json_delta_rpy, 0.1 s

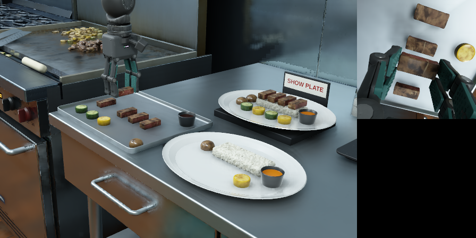R 867 -89 79, 1 0 -100, -100 -5 -1, 54. Camera 242 -1113 458, 58 72 -37, 78 -62 2

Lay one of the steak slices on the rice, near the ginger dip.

{"arm": {"position": {"x": 2.5, "y": -22.3, "z": 0.8}, "grip": 0.47}}
